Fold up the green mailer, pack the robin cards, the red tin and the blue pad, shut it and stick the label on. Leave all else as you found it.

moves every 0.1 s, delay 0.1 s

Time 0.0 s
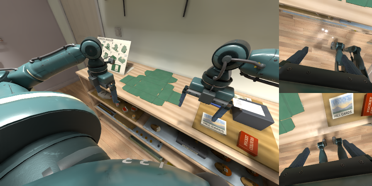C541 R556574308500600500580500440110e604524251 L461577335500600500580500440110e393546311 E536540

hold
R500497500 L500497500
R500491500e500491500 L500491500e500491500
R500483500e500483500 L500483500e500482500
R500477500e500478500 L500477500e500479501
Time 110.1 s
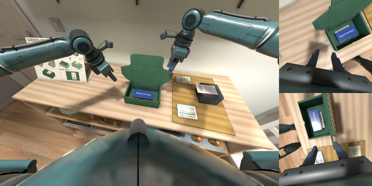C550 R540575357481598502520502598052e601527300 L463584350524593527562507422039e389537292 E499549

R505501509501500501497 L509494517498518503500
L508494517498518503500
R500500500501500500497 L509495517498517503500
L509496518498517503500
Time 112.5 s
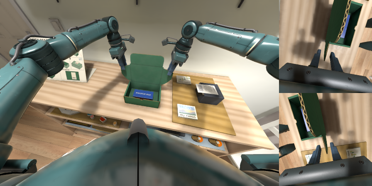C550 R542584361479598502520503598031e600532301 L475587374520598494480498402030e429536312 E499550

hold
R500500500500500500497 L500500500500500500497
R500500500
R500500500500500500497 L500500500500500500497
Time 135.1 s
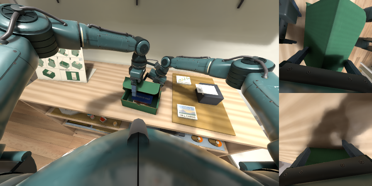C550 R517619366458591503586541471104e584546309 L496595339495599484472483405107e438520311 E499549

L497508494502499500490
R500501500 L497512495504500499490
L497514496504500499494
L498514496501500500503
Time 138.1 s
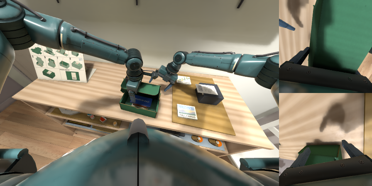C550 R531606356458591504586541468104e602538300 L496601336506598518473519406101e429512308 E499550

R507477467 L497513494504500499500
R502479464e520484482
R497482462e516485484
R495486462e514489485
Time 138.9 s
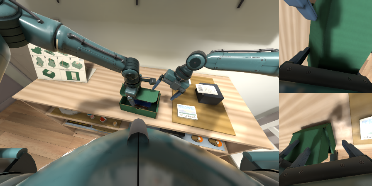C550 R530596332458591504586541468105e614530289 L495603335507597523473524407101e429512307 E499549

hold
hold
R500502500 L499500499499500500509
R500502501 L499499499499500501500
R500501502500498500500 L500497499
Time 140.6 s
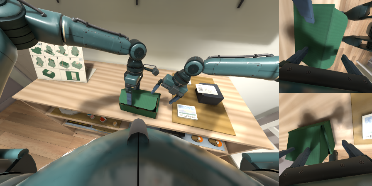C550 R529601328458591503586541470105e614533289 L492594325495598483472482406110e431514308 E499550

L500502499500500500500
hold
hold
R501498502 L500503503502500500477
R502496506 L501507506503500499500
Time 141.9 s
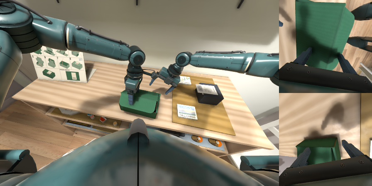C550 R527607353458591502586540469104e600538301 L493599328496599488472488405087e431515309 E499549

R470523509
R470523505
R478519498
R489513493e492502504
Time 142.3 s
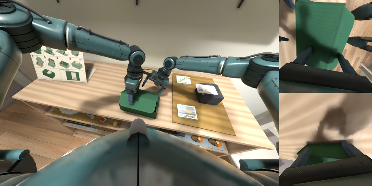C550 R515617356458591502586540470104e590544307 L493599328496599488472488405087e431515309 E499549

R496506494
R499501498
hold
hold
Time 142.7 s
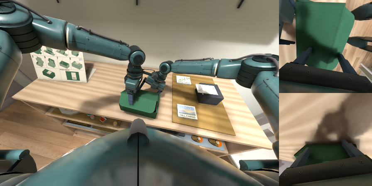C550 R513619354458591503586540469104e589544307 L493599328496599488472488405087e431515309 E499549

R499500497500499500500 L500501502504500498494
R498500495 L501502504507500497488
R499500496 L501503505508500497500
L501503504508500498493e498492497
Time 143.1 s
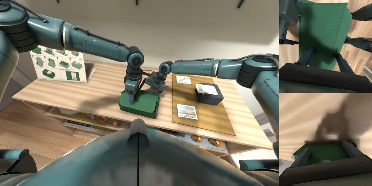C550 R513619353458591503586541470104e590543307 L493599329499600497472497404075e430514308 E499549

L501502504508500498500e499491497
L501502504508500498494
L501503504509500497500
L500506503509500497500
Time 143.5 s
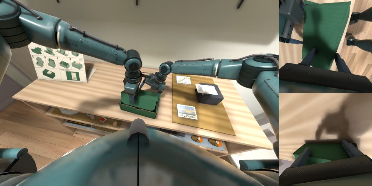C550 R513619353458591503587541470104e590543307 L494600330502600507472508404062e429512307 E499549

L499507501510500497500
L499507499509500497500
L499505499
hold
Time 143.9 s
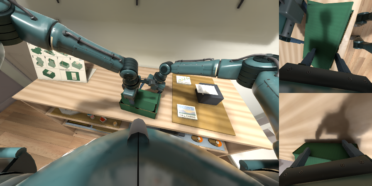C550 R513619353458591503586541470104e589543307 L493603330506598520472521406062e428510306 E499549

L500501501501500500500
hold
hold
L500505500503502499497
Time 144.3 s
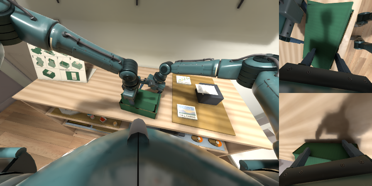C550 R513619353458591503586541470104e589543307 L493603330506598521472522406062e428510306 E499549

L499509499504504499510e502499500
L498510495499503500507
L498509493494501502509
L498507493491500503500
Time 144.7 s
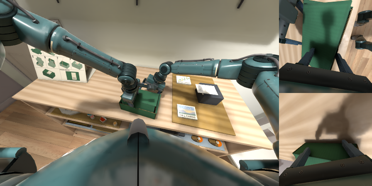C550 R512619353458591502586540470104e589543307 L493606329508597521469522408069e428510307 E499549

L499506495490500504500
L499507496489500504500
L499507495489500504503
L499508496490500504500
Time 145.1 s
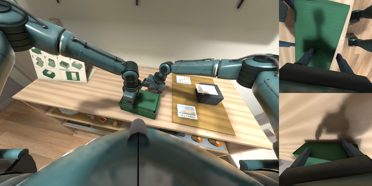C550 R512619353458591502586540470104e589543307 L492609327503600507468507405077e429514308 E499550

L499510496491500503500
L499510497494500502500
L500508498
L500509498497501501500
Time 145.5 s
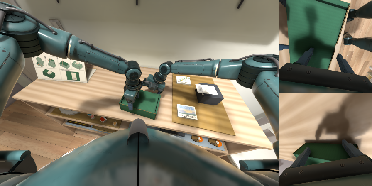C550 R513619353458591502586540470104e590544307 L492611327500600498468498405077e431518310 E499550

hold
R500501501
hold
hold
R505482506500502500500 L497492498499500500460e496493497
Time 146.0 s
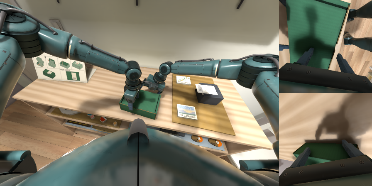C550 R512619353458591503586540470104e590544307 L492611327500600498468499405077e431519310 E499549

R509465510500504500460 L494479501500501497460e486486493
R509459508501503499460 L487477511498501492460e469494491
R509466502502499496460 L479486521495500487460e457510491
R513482499504495492500 L474493527494500485460e455519490
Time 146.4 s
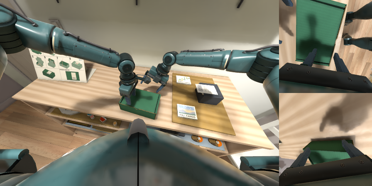C550 R516605355459591505586540468104e592537306 L487604330508600497468500405051e423515308 E499549

R520496497507492488500 L474495529494500484460e461523490
R523503495508490487460 L475495529494500484462e466524489
R523503495508490486460 L474494529494500484500e474525491
R523503495508491486460 L473494529494501484500e481525493
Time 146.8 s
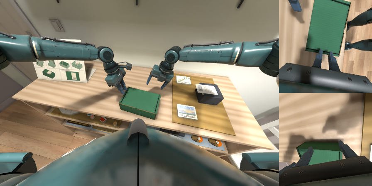C550 R524603353475596510595527483079e594530304 L475601342532594489468500405015e406525303 E499549

R523503496509491486465 L475495527495501485500e488521495
R523503496508490486500 L485497517497500491500
R523502495508490486500
R523502495508491487500
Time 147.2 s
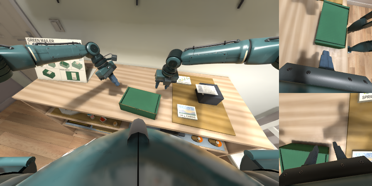C550 R535605351496597522600504501040e597524302 L466600351547586483468499405000e401533301 E499549

R523502495508491487500 L501500500501500500500
R522502496508490486500 L500500500
R522501496509490486500
R521501496509490487500e507501495
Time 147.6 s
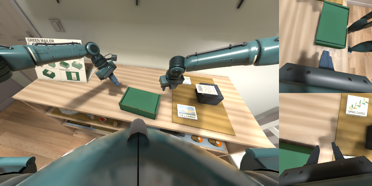C550 R544606349510594533598485513040e598522300 L466600351547587484468500405000e400533301 E499549

R521501496508491486500e508506496
R521501496508491486500e511511495
R521501496508490486500e512511494
R521501495508490487500e514515492
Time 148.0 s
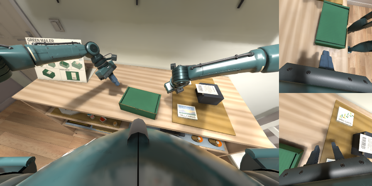C550 R553606347523585547590463523040e602524298 L466599351547587484468500405000e400533300 E499549

R520500495509491487500e516518491
R520500496509491487500e513519491
R520500496508491486500e514516490
R520500496508490486500e515520487
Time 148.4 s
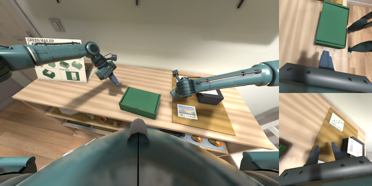C550 R564606345532571563574440529040e610533293 L466600351547587484468500405000e400533300 E499550

R520500496509490487500e517521484
R520500495509491487500e517521482 Le500500500
R519500495509491486500e517521480
R519500496509490486500e518518477
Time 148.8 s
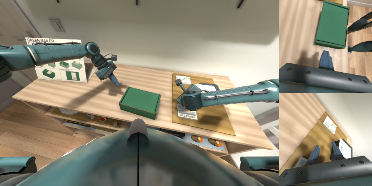C550 R572606343535557574558424530040e616539287 L466600351547587484468500405000e400533300 E499550

R519500495508490487500e517517474
R518499495508491487500e516516473
R517499496508491487500e513511476
R510499497506494492500
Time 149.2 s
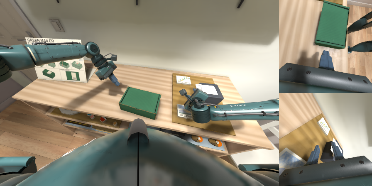C550 R580606341534540585536411527040e623547276 L466600351547587484468500405000e400533301 E499549

R503500499
hold
hold
R513503509500500500490
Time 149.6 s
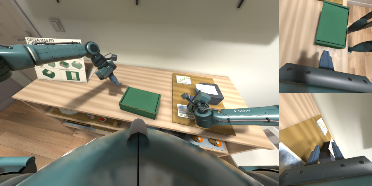C550 R582606341533535588531408525040e625548273 L467599351547587484468500405000e400533300 E499549

R525506518
R526504519500501500500
R519501515500501500470
R511497509
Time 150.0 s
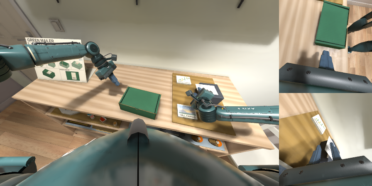C550 R591607347533535588531408524025e627547269 L466599351547587484468500405000e400533300 E499549

R504495503
R501494500
R500494499
R500499500499500500500
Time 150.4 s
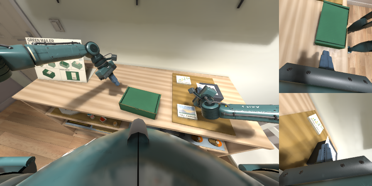C550 R593605349533534588531408524000e628545267 L466599351547587484468500405000e400533301 E499549

hold
hold
hold
R499488499
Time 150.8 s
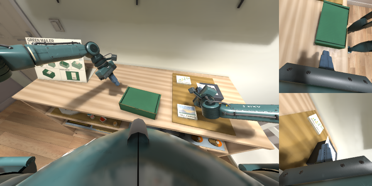C550 R593605349533535588531408525000e628545267 L466599351547587484468500405000e400533300 E499549

R499475499502501500500
R498471499507502502500
R498474500512502503500e500497499
R492480499512499503500
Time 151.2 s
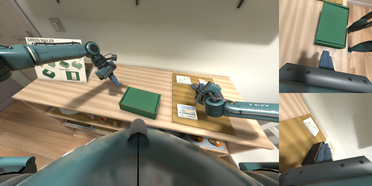C550 R592595348534529589533407518000e629544264 L467599351547587484468500405000e400533301 E499549

R484486497510495503500
R474493494506489502500
R467498493502485500500
R464502491500483500500
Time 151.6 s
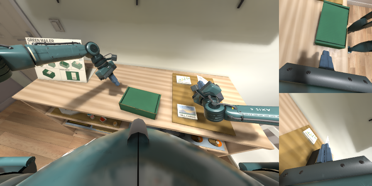C550 R582590346520519596534407511000e630544263 L466600351547587484468500405000e400533301 E499549

R463503491500482500500
R463502491500482500500
R462501491500481500500
R462502490500481500500
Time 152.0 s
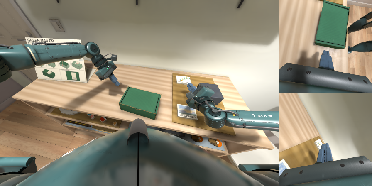C550 R567591343497519598530407519000e630545263 L466600351547587484468500405000e400533301 E499549

R463502490500482500500
R463501489500482500500
R462501489500482500500
R463502489500482501500
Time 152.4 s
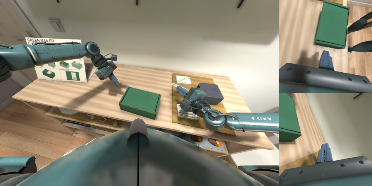C550 R551592338470519594524407527000e629546263 L466600351547587484468500405000e400533300 E499549

R463502489500482501500
R463502489500482500500
R463502488500482500500e494499515
R464502488500482500500
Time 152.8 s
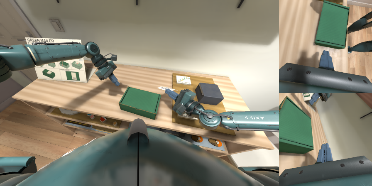C550 R534593333446519582516407532000e628547267 L466600351547587484468500405000e400533301 E499549

R464501488500482500500
R464501487500482500500
R465502487500482500500
R465502487500482500500
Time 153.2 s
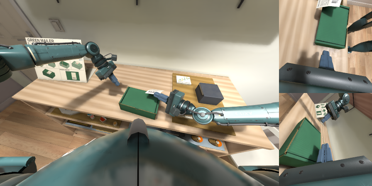C550 R519593328426519565507407535000e624548274 L466600351547587484468500405000e400533301 E499549

R467501487500483500500e487504518
R480501492500490500500
hold
R500500500 L500500500
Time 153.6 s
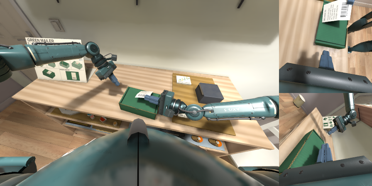C550 R508594324415519549500407536000e619550281 L467600351547587484468500405000e400533300 E499549

hold
R500501500 L503501499
R499505498 L520503495
R498510496500499500500 L539505491
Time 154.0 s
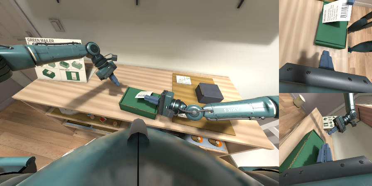C550 R508594324415519549500407536000e619550281 L468600351547587484468500405000e401533301 E499549

R498512495 L547506489e523498513
R498513496 L548506489
R498513496 L547505489
R497513495 L547506489e529500512
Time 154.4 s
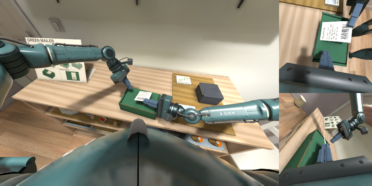C550 R506600322415519549500407536000e618555282 L491603346547587484468500405000e412534307 E499549

R498512495 L547506489
R499512496 L544505490
R499508498499500500500 L527503494
L509501498
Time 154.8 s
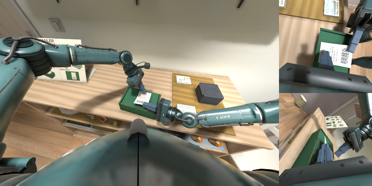C550 R506605320415519549500407536000e616558282 L508605342547587484468500405000e424534311 E499549

hold
hold
L500506501
R500499501501500500500 L500513501
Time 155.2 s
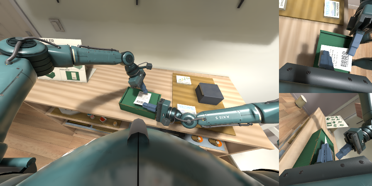C550 R506605320415519549500407536000e617558282 L509605342548586484468500405000e424534311 E499549

L500515500
L500513500e503505501
L500509501
R500501499
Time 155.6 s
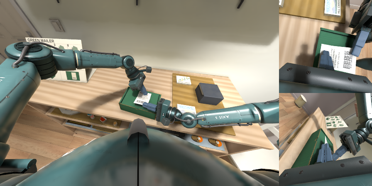C550 R506605321415519549500406535000e617558283 L509610342548586484468500405000e425537311 E499549

hold
hold
R500499499499500500513
R500498499
